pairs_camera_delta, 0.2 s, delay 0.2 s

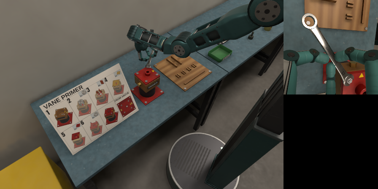R 52 -222 1185, 44 55 71, 22 70 -68, 12, tips 0 -12 135, 15 9 137, -12 7 135. Base. Camera 950, -2 -62 -78

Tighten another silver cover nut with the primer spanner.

position x=+8 y=+2 z=-2 rotation rx=+0.5 ry=+1.9 rz=+4.9 grip=-12 thumb thumb_x=+0 thumb_y=+1 thumb_z=-1 index index_x=-6 index_y=-3 index_z=-4 middle middle_x=+2 middle_y=-2 middle_z=-1 | base forward=+0 left=+0 turn_left=+0.0
